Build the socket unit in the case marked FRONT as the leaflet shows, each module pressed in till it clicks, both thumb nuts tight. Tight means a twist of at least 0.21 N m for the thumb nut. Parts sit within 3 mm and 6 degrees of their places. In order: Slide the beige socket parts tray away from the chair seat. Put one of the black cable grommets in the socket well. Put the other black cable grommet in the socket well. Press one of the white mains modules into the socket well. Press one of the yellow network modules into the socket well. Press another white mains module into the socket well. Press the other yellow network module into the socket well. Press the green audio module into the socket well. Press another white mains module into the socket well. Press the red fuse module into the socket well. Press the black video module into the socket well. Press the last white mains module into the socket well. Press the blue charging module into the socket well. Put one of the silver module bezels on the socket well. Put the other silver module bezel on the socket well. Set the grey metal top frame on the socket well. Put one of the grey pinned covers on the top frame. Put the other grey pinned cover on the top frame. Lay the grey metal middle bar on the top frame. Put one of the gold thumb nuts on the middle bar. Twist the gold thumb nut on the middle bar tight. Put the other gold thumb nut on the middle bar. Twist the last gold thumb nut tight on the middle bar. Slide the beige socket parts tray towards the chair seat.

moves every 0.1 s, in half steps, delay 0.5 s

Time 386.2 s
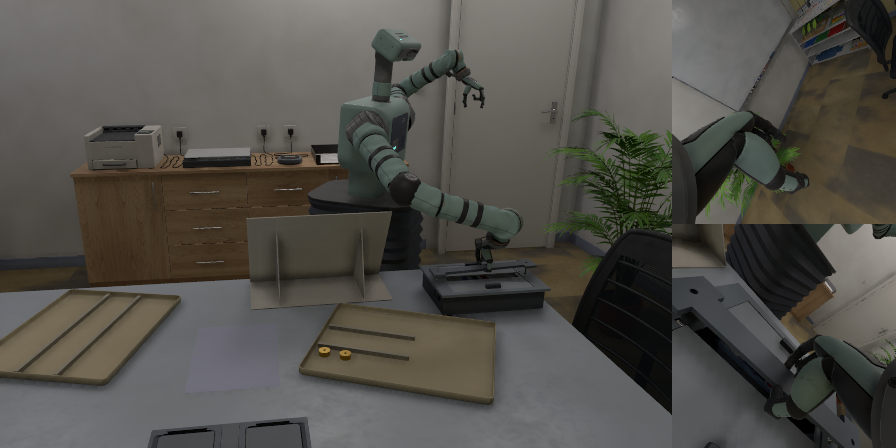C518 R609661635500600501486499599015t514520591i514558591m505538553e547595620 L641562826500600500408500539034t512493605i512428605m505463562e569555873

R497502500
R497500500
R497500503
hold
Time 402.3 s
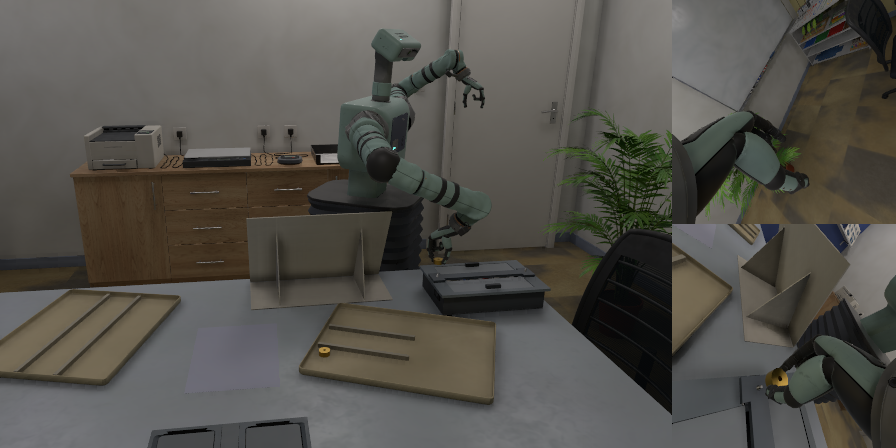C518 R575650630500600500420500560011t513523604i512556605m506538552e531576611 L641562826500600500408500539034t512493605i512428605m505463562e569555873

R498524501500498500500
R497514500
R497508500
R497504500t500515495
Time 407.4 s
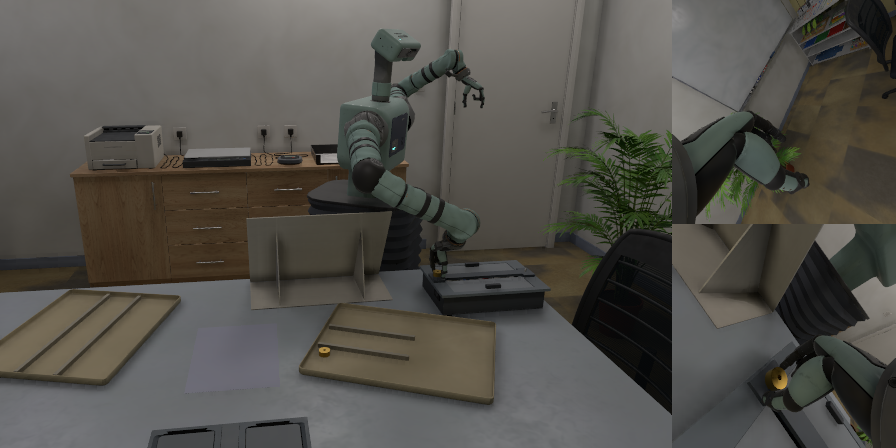C518 R575660630501600500456500590023t513514605i513564605m506536562e522584612 L641562826500600500408500539034t512493605i512428605m505463562e569555873

R510500497
R509500498
R507498499
hold
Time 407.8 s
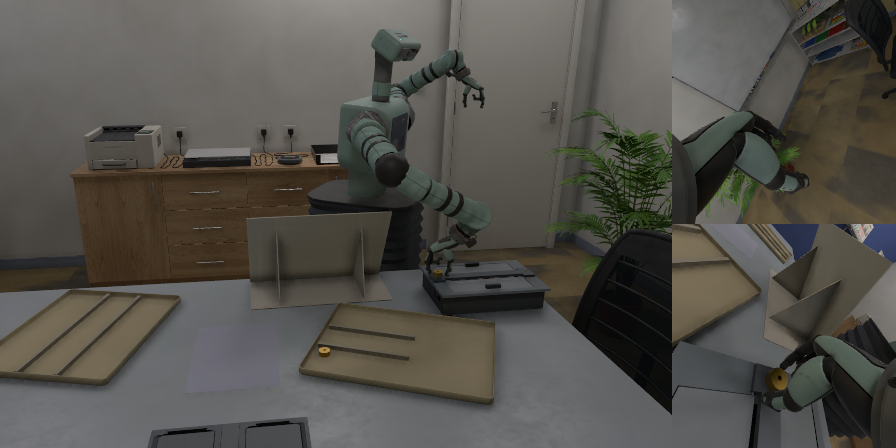C518 R575660630501600501405500530023t513514605i513564606m506536562e537580613 L641562826500600500408500539034t512493605i512428605m505463562e569555873

Ri500496500
Ri500495499
Ri500494499
R504498507i500493499
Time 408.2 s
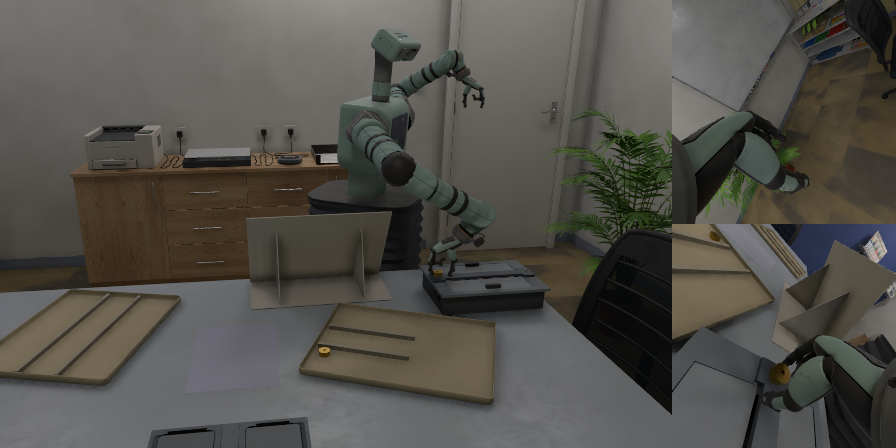C518 R578661630500600500402500521025t513514605i513567606m506536562e541580613 L641562826500600500408500539034t512493605i512428605m505463562e569555873

R510498518i500492500
R521496519
R529496512i501491500
R529498497i501490499
R526498481i502491499
R514498470
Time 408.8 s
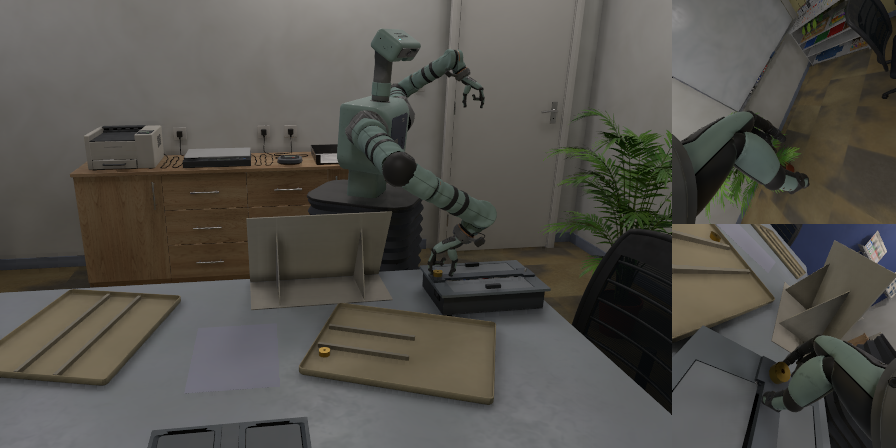C518 R578661630500600500402500521026t513514605i513568605m506536562e542580614 L641562826500600500408500539034t512493605i512428605m505463562e569555873

R500498466
R485498470i500503500
R475498477i499506501
R469496492
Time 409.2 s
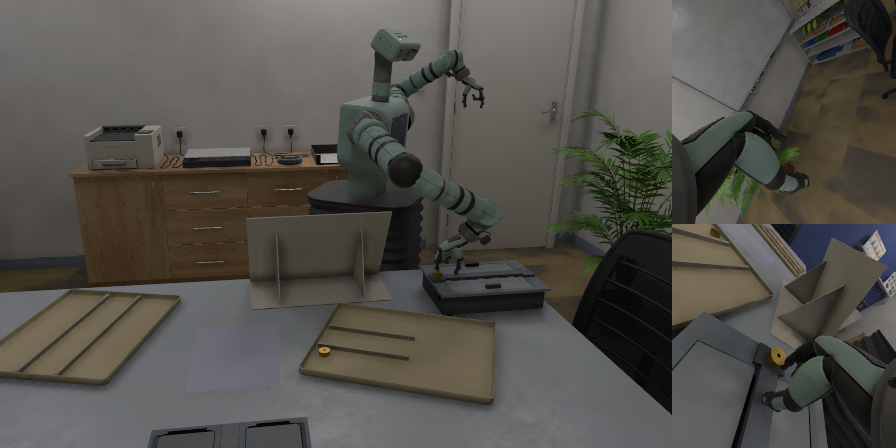C518 R583660633500600500402500522024t513514605i512564605m506536562e547581615 L641562826500600500408500539034t512493605i512428605m505463562e569555873

R468498509i499506501
R474498519i499505500
R486498530i499507500
R499498535i498507500
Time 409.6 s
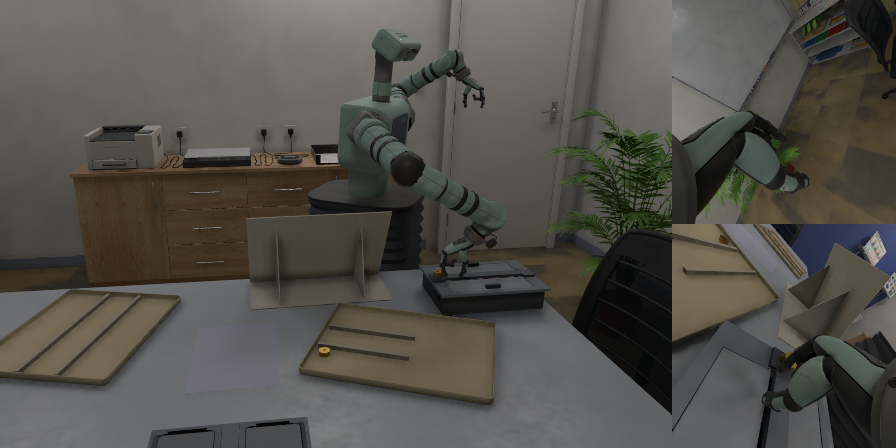C518 R584661626500600500402500522021t513514605i513558605m506536562e547580615 L641562826500600500408500539034t512493605i512428605m505463562e569555873

R511496535i498502500
R521496527i498498500
R529498515i499496500
R529498497i500495500
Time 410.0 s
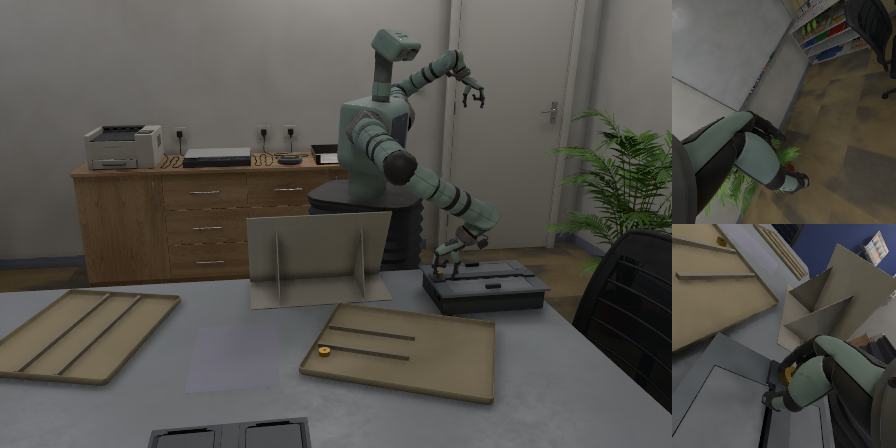C518 R578660626500600500402500521022t513514605i514560605m506536562e542579613 L641562826500600500408500539034t512493605i512428605m505463562e569555873

R523498481i500495500
R511498470i501495500
R499498464i502495500
R484498466
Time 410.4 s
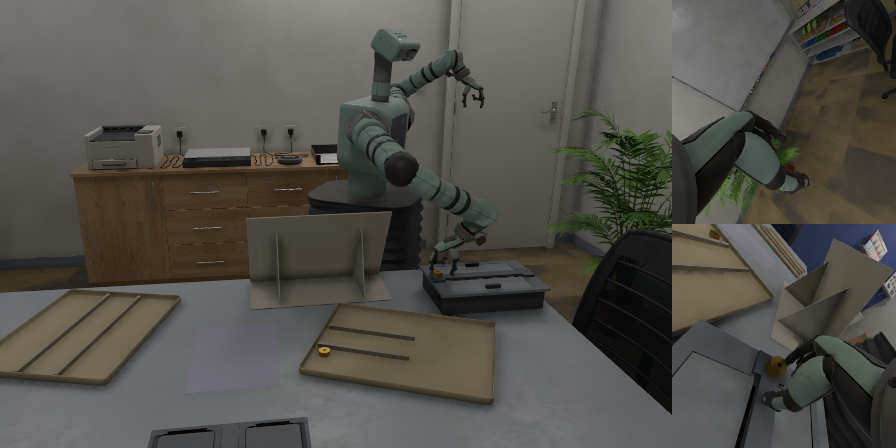C518 R580660632500600500402500521026t513514605i512570605m506536562e544580614 L641562826500600500408500539034t512493605i512428605m505463562e569555873

R472500474
R467500489i501504500
R465498506i500505500
R472498519i500507500
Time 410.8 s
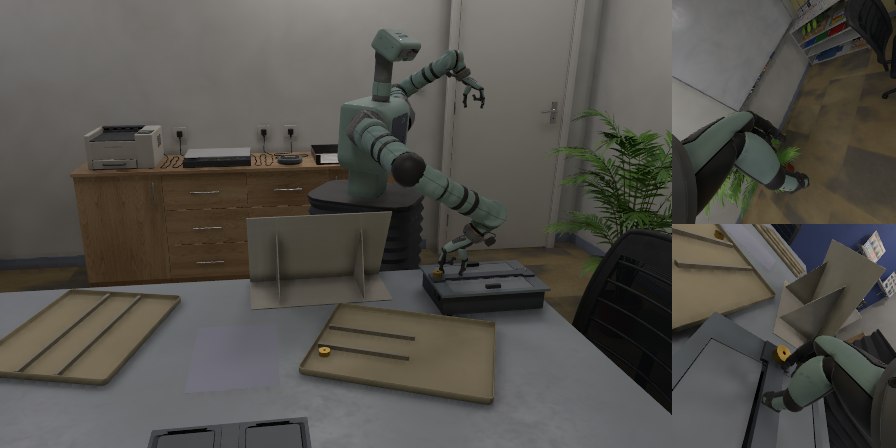C518 R586660630500600500402500522023t513514605i511564605m506536562e548581616 L642562826500600500408500539034t512493605i512428605m505463562e569555873

R483498530i499508501
R497498537i498510501
R510496536i497505500
R521496527
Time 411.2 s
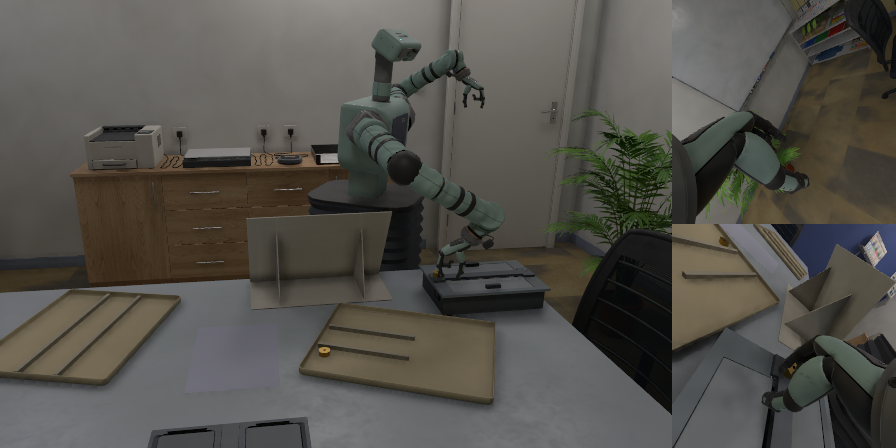C518 R582660625500600500402500522021t513514605i513559605m506536562e545579614 L641562826500600500408500539034t512493605i512428605m505463562e569555873

R529498515i498496500
R529498497i499496500
R523498481i500495500
R511498470i501495500
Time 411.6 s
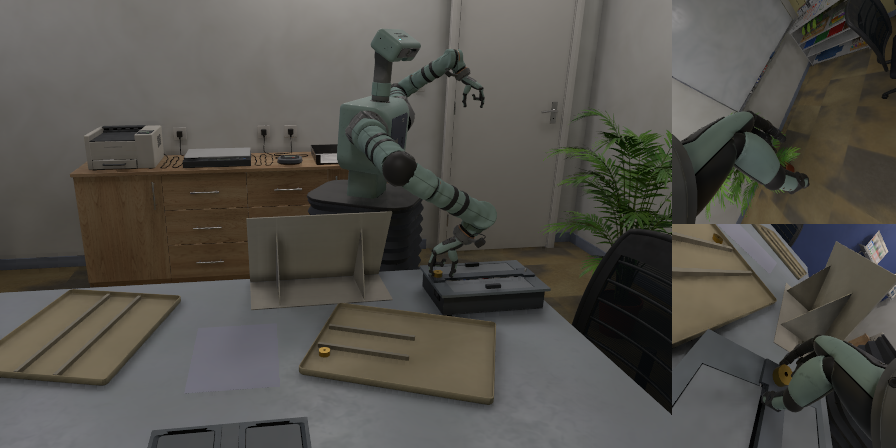C518 R578661629500600500402500521026t513514605i514569606m506536562e542579613 L641561825500600500408500539034t512493605i512428605m505463562e569555873

R497498466i501494500
R483498467i501498500
R472500474
R466500487i501503501
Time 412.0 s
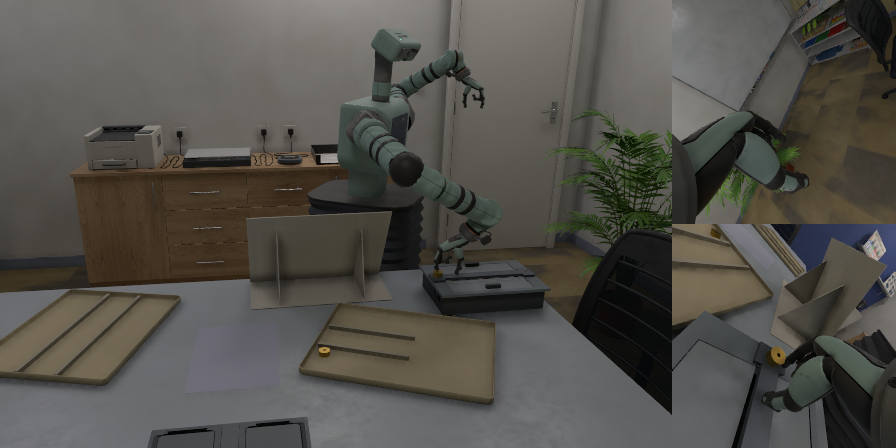C518 R584660633500600500402500522026t513514605i511569605m506536562e547581615 L641562826500600500408500539034t512493605i512428605m505463562e569555873

R465500506i501505501
R472498519i500507501
R483498530i499508501
R491498529i498509501
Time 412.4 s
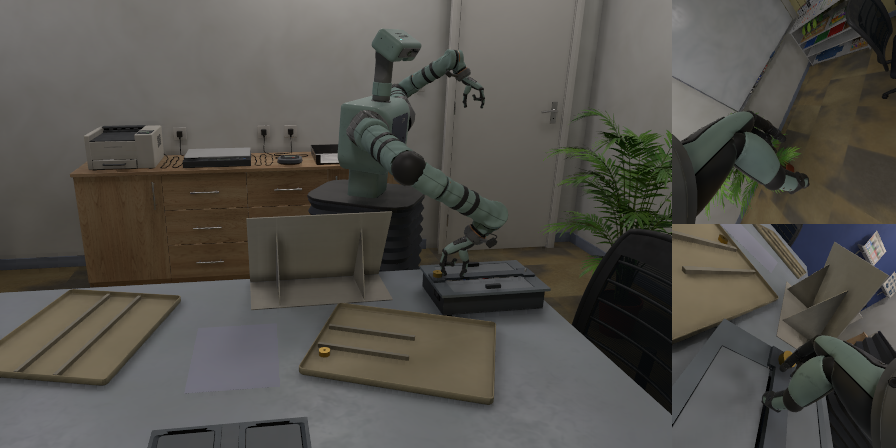C518 R585660626500600500402500522022t513514605i512561605m506536562e547579615 L642562826500600500408500539034t512493605i512428605m505463562e569555873

Ri497505500
hold
Ri498498499
R500498500i499497499
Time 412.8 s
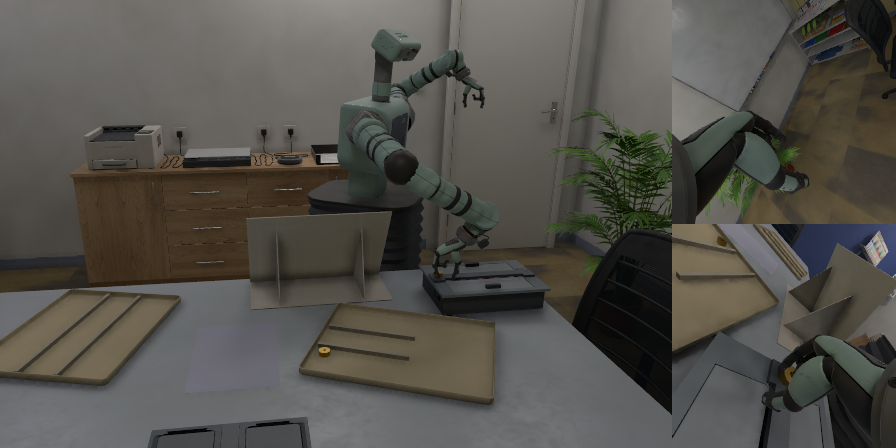C518 R579660626500600500402500521021t513514605i515559605m506536562e542578613 L641562826500600500408500539034t512493605i512428605m505463562e569555873

Ri499496499
R500498503i500495500
R506496513i501494500
R515496521i501493500
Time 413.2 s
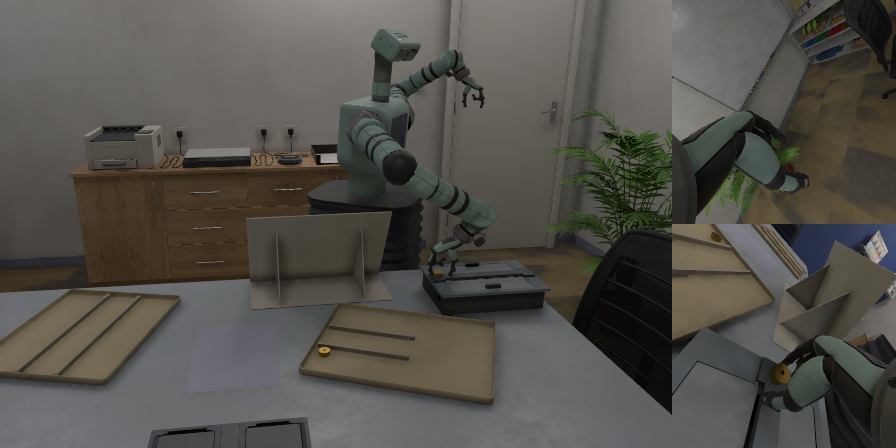C518 R578660629500600500402500521026t513514605i513570606m506536562e542579613 L641562826500600500408500539034t512493605i512428605m505463562e569555873

R526498518i501492500
R529498507i501491500
R526498491i501491499
R519498473i502492499
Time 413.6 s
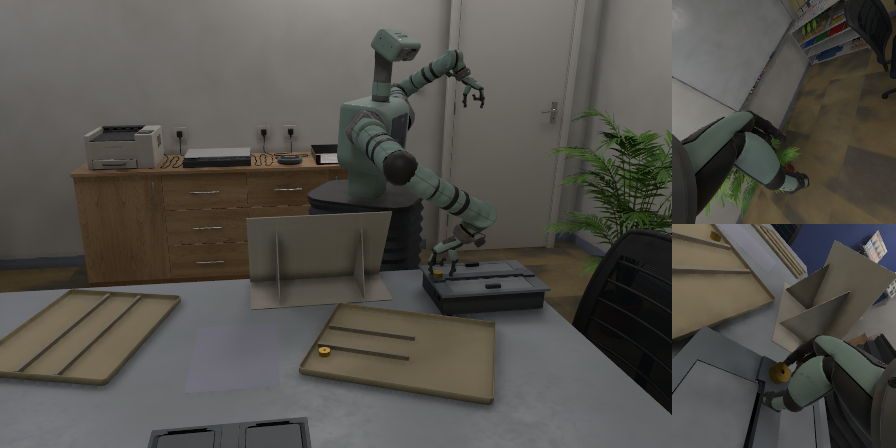C518 R578661630500600500402500522026t513514605i511569605m506536562e542579614 L641562826500600500408500539034t512493605i512428605m505463562e569555873

R507498468
R492498470i500501500
R479496476i500504501
R470496483i499505501
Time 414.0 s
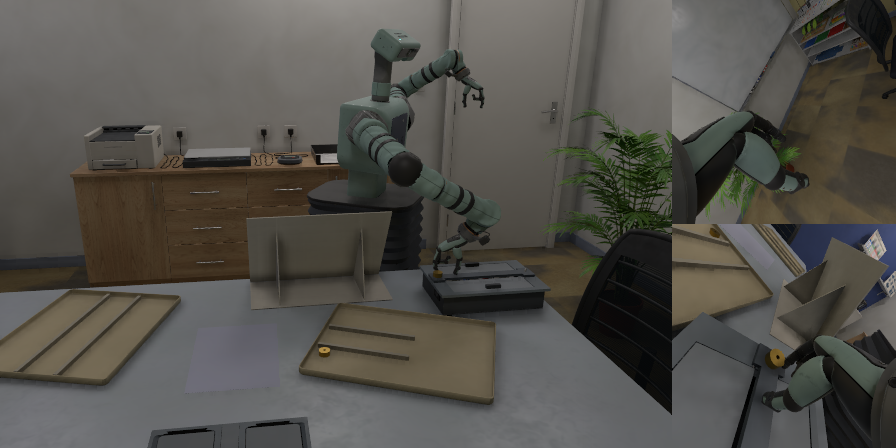C518 R583660633500600500402500522025t513514605i512567605m506536562e547580615 L641562826500600500408500539034t512493605i512428605m505463562e569555873

R467498499i500505501
R470498515i499505500e476504494
R482498526i499507500e485508497
R492498533
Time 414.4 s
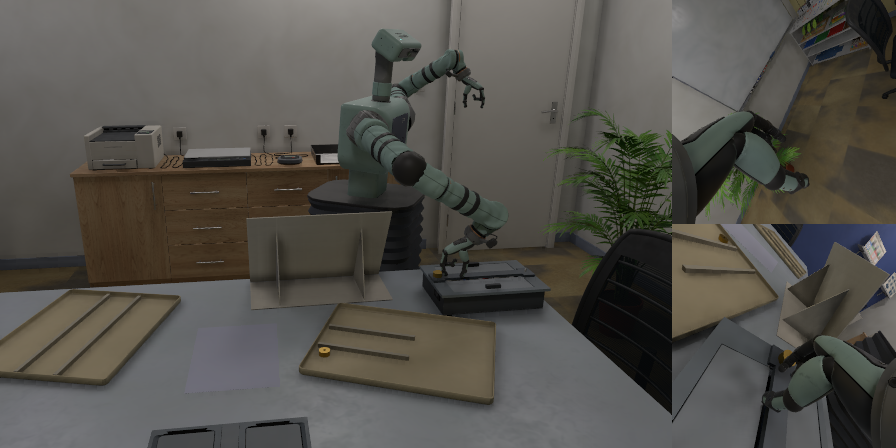C518 R585661627500600500402500522021t513514605i513559604m506536562e548580615 L641562826500600500408500539034t512493605i512428605m505463562e569555873

R504496539i498507501
R516496534i497501500
R527496522i498497500
R529498507i498495500
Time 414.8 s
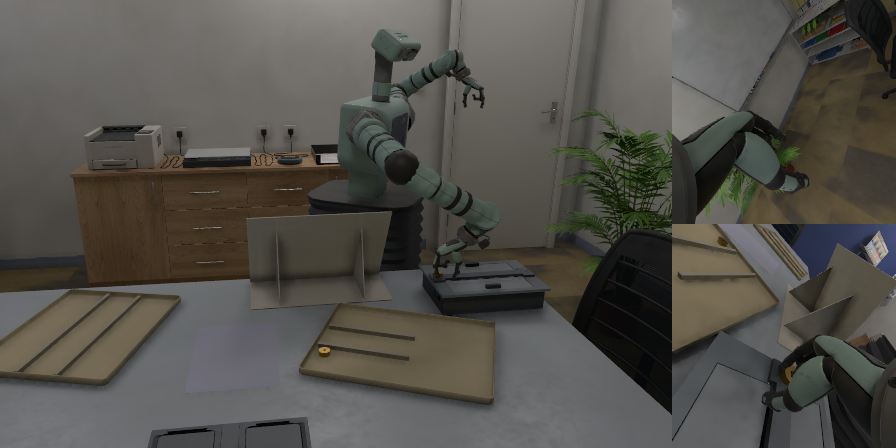C518 R579660625500600500402500521021t513514605i515559605m506536562e543579613 L641562826500600500408500539034t512493605i512428605m505463562e569555873

R526498488i499495500
R518498474i500495500
R504498468
R491498465i501498500
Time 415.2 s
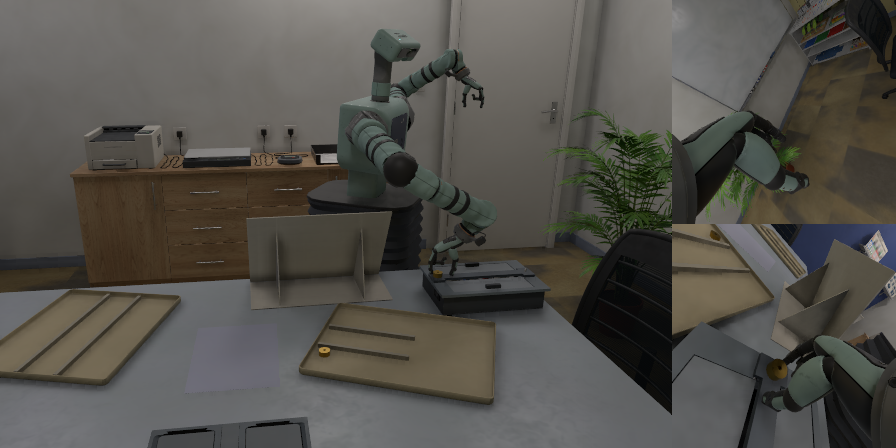C518 R579660632500600500402500521027t513514605i513571606m506536562e544580614 L641562826500600500408500539034t512493605i512428605m505463562e569555873

R478498471
R470500481i501502500
R465500496i501504500
R469498513i500505500
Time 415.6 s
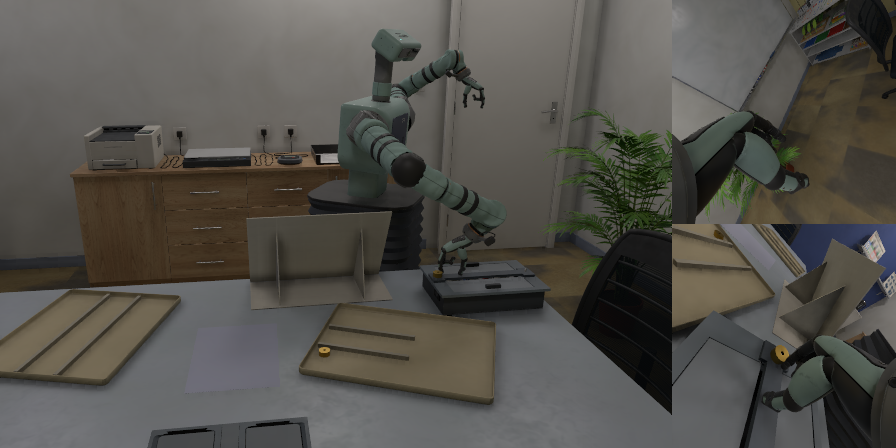C518 R586660631500600500402499522024t513514605i511565606m506536562e548581616 L642562826500600500408500539034t512493605i512428605m505463562e569555873

R478498527i499508500
R489498530i498509500
R495496528i498511501
Ri498504500
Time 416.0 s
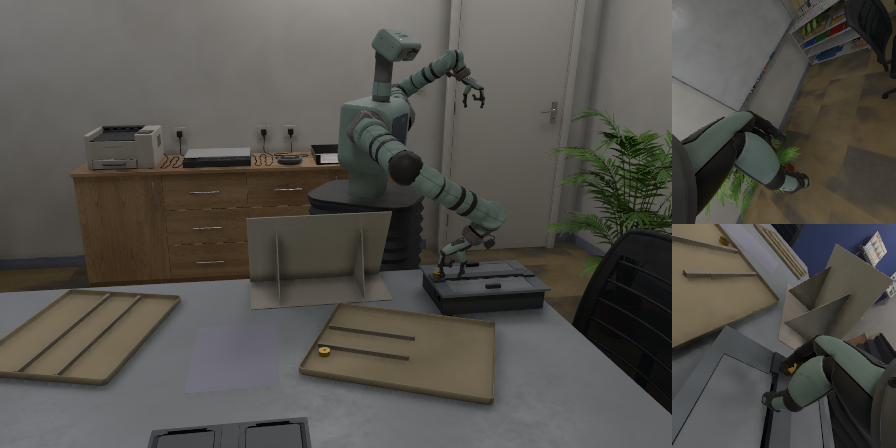C518 R583660625500600500402500522022t513514605i513560605m506536562e545579614 L641562826500600500408500539034t512493605i512428605m505463562e569555873

Ri497500500
R501498502i498498500
R497500500t500502500i499499500
R487500503t500507499i501494500m500500499
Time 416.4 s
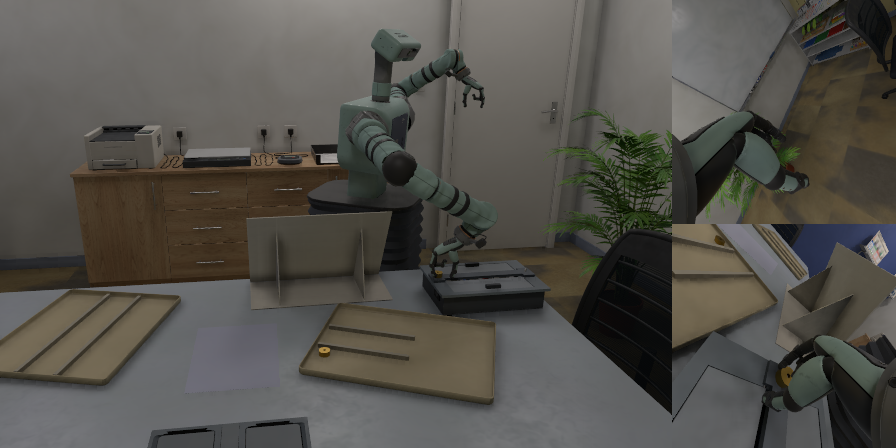C518 R578661627500600500402500521024t513514605i515565605m506536562e542579613 L641561825500600500408500539034t512493605i512428605m505463562e569555873

R480500507500490500500t501511498i502489499m500500497
R484498506500452500500t501513498i502487499
R493498504500416500500i501489498m500500497
R497496503500402500500t499492501i499502501m500500503
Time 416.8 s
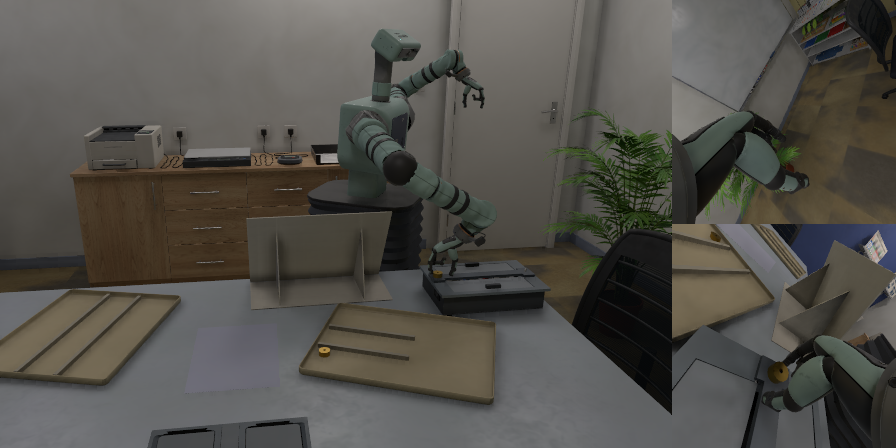C518 R578660630500600500402500521027t513514605i512570605m506536562e542579614 L641562826500600500408500539034t512493605i512428605m505463562e569555873

R498496501500400500500t498490501i499504501
R499496498500400500500t498489501
R499498498500400500500t499496500
R497498500500400500500
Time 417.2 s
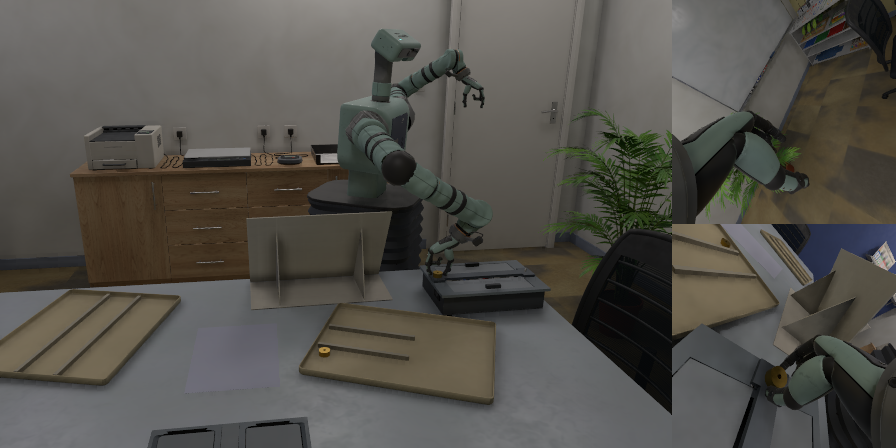C518 R575661631500600500400500506014t514523603i513561605m506537560e542578613 L641562826500600500408500539034t512493605i512428605m505463562e569555873

R497498500500410500500t500502500e502470499
R498498501500448500500i500499500
R498498501499484498500
R497498500
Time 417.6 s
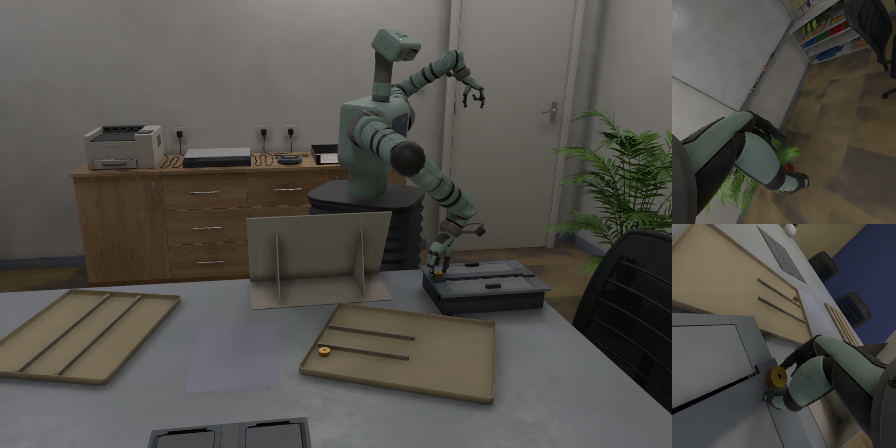C518 R575661631500600500423500436022t513515604i512563605m506536562e547572614 L641562826500600500408500539034t512493605i512428605m505463562e569555873

hold
Rt500503500i500496500
Rt500505500i500494500
Ri500494500
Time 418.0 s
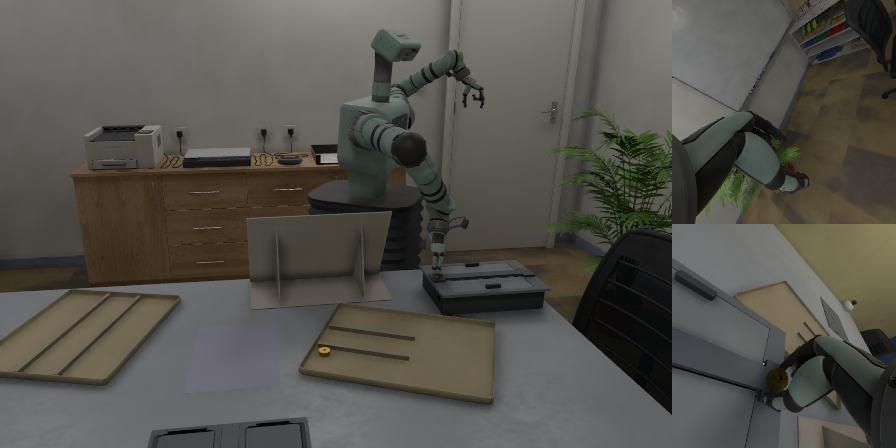C518 R575661631499600500475500403023t512515604i512564606m506536562e548567614 L641562826500600500408500539034t512493605i512428605m505463562e569555873

Rt500505500i500499500
Rt500505500
Rt500505500
Rt500505500
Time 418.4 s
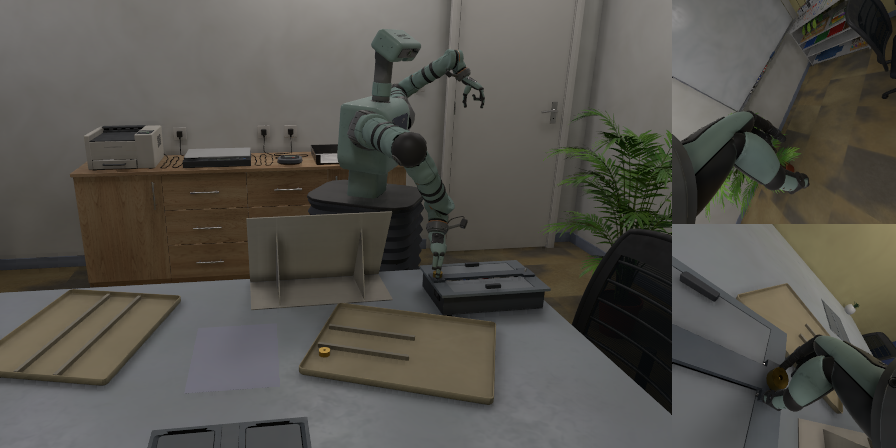C518 R575661631500600500476500403020t512516605i512561606m506536562e548567614 L641562826500600500408500539034t512493605i512428605m505463562e569555873

Rt500504500
Rt500502499i500496499
Rt501505498i501491498m500500499
Rt501509497i502487497m500500497
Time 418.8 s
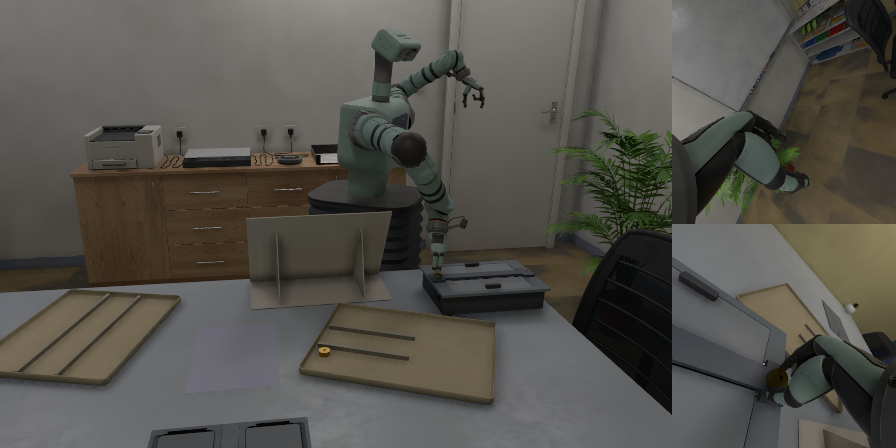C518 R575661631500600500475500403014t512522605i512560606m506537562e548567614 L641562826500600500408500539034t512493605i512428605m505463562e569555873

Rt501510497i502487497
Rm500500497
Rm500500497
hold
Rm500500497
R498498501500510500500
R498498501500548500500
R499498498500584500500m500500498
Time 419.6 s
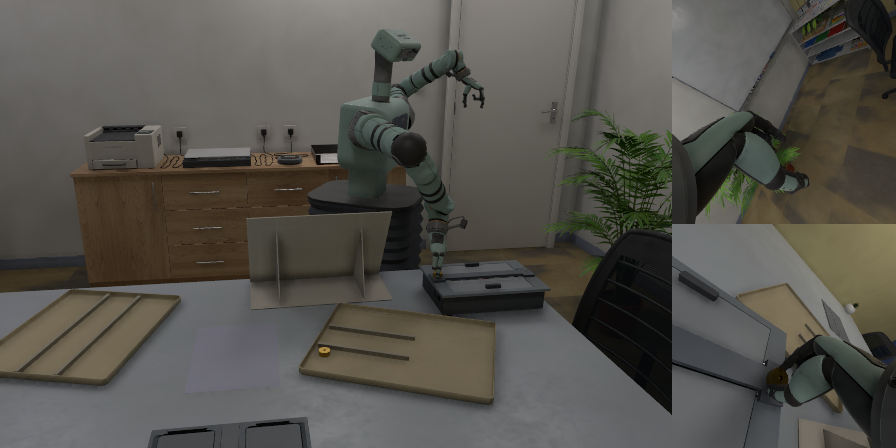C518 R575661631500600500475500403010t513525604i513558605m506537559e548567614 L641562826500600500408500539034t512493605i512428605m505463562e569555873

R500496500500600500500
R498496501502604499500
R497498503502604499500m500501498
R497496503500602500500
R498496501500602500500
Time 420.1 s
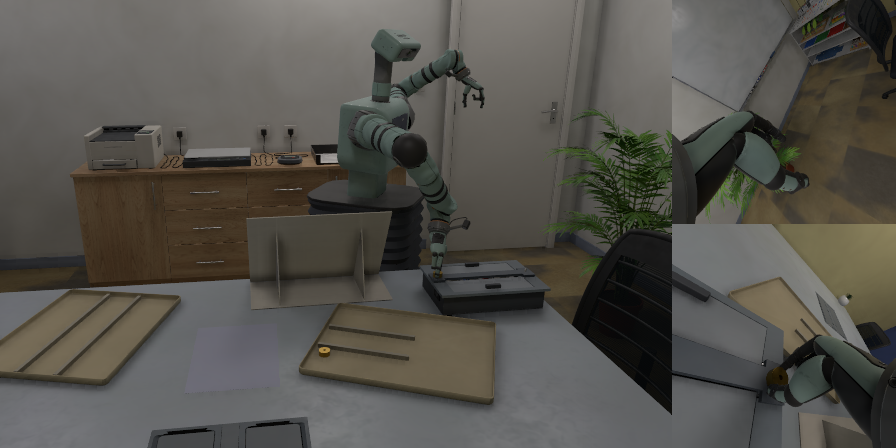C518 R575661631500600500460500408010t513525604i513559605m506537556e548568614 L641562826500600500408500539034t512493605i512428605m505463562e569555873

R498498501500602500500
R497498503502602499500
R497496503502602499500
R497496503500602500500
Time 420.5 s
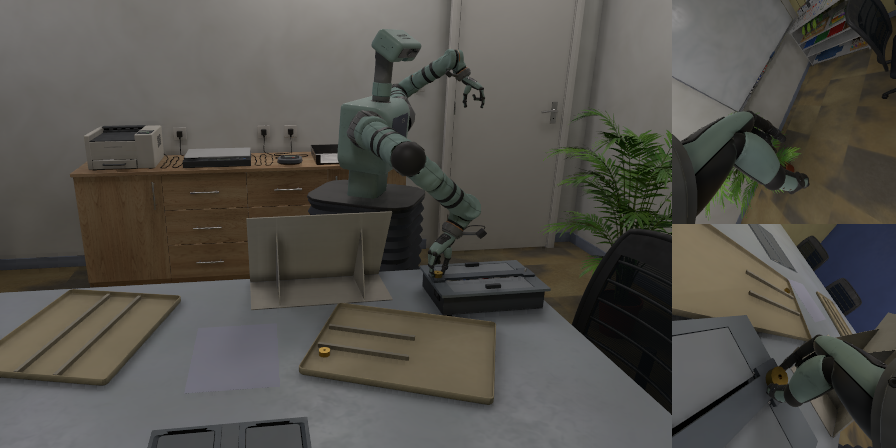C518 R575661631500600500407500463010t513525604i513558605m506537554e547574614 L641562826500600500408500539034t512493605i512428605m505463562e569555873

R498498501500602500500i501491498
R500498503500602497500
R498496504500594497500
R497496503500556500500
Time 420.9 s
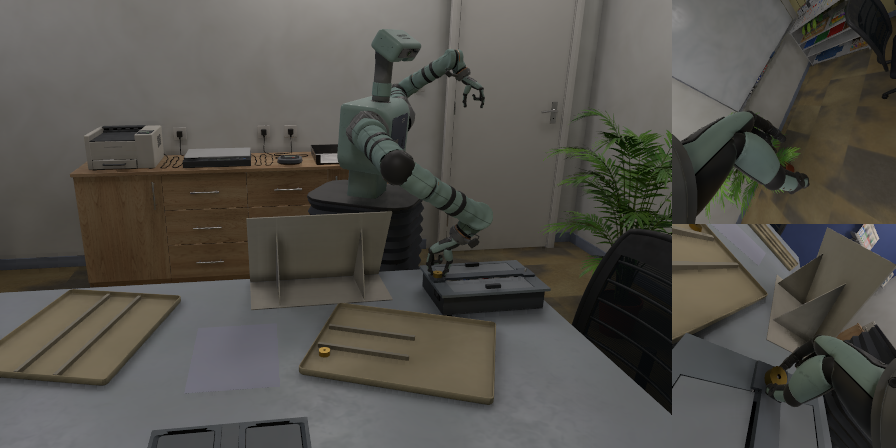C518 R575661631500600500408500539011t514524604i513557605m506538553e539579613 L641562826500600500408500539034t512493605i512428605m505463562e569555873

R500496503
hold
hold
R498496501500500500500
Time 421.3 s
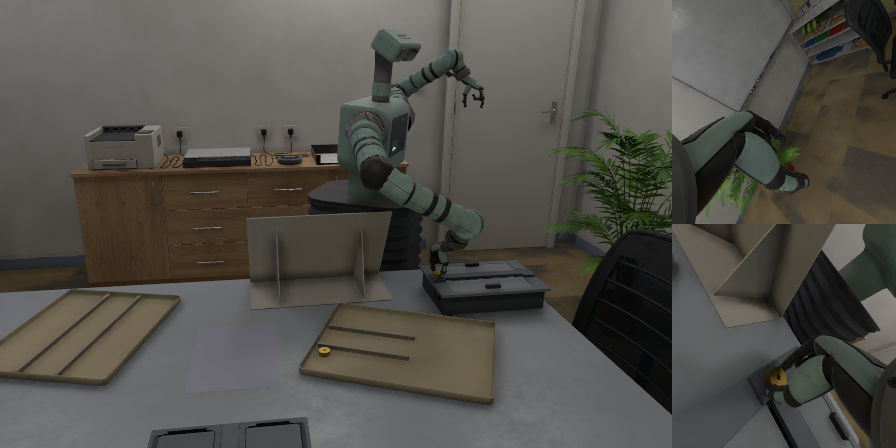C518 R575661630500600500463500593012t514523605i514556605m506538553e524582612 L641562826500600500408500539034t512493605i512428605m505463562e569555873

hold
Rt502514496i500492498
hold
R498496501500500500500t502513497
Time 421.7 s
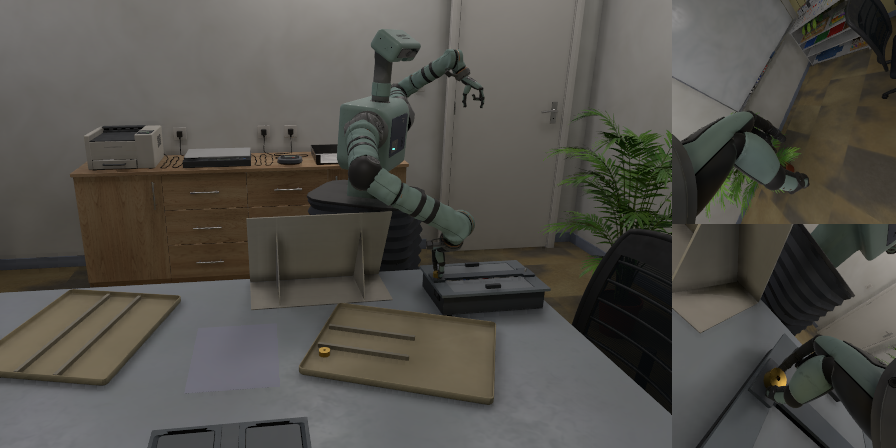C518 R575661630499600500487500599012t513522605i514556605m506538553e519582612 L641562826500600500408500539034t512493605i512428605m505463562e569555873

hold
hold
hold
Rt501511497i501493498
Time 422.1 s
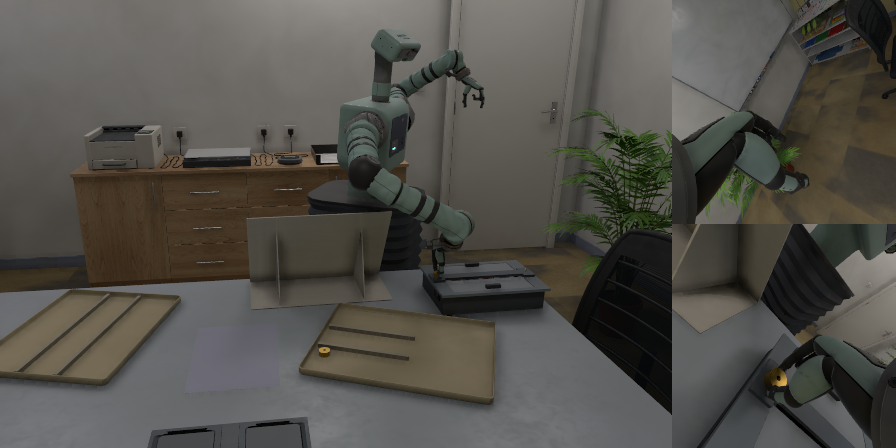C518 R575661630499600500488500599012t513523604i514556605m506538553e519582612 L641562826500600500408500539034t512493605i512428605m505463562e569555873

R500496503t500505499i500497499
R500496506500498497500t500499500i500501500
hold
R500498503t500499500i500502500
Rt500499499i500503500
Rt500497499i500505500
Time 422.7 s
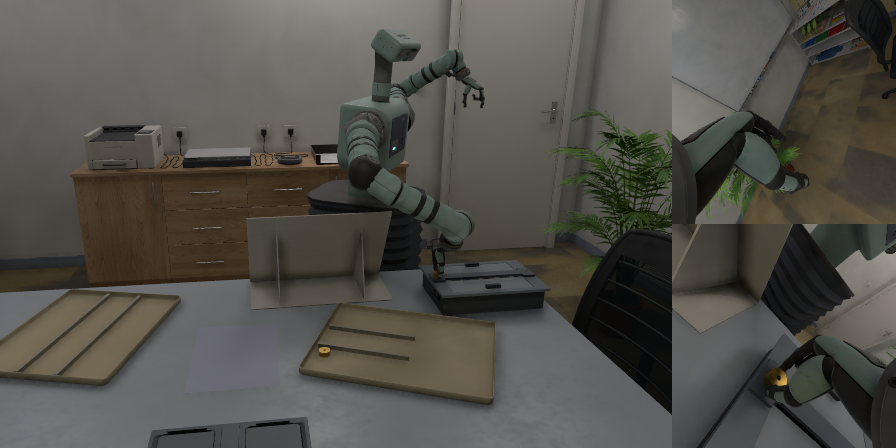C518 R575661630499600500488500599012t513523605i513557605m506538553e519582612 L641562826500600500408500539034t512493605i512428605m505463562e569555873

Rt499495499m500499504
Rt499495500i500503500m500499506
Rt500498500m500499507
Rm500500505
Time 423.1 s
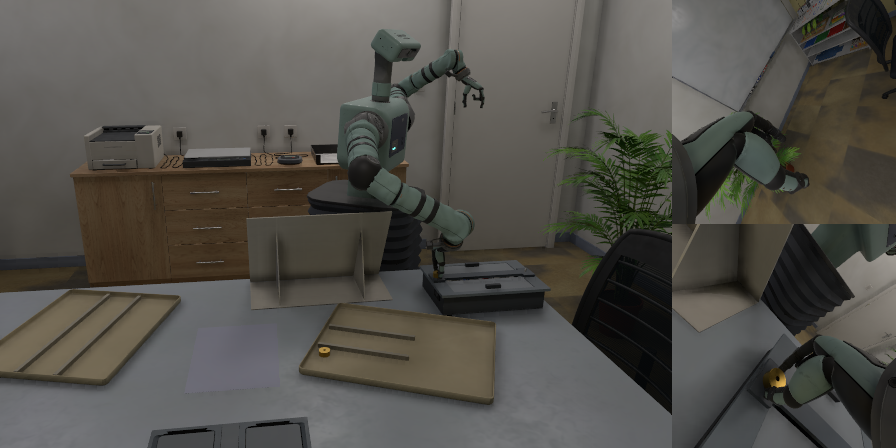C518 R575661631500600500487500599016t513520605i513558605m506538553e519582612 L641562826500600500408500539034t512493605i512428605m505463562e569555873

Rm500500504
R498496501500498500500
R498496501500468500500
R498498501500426500500
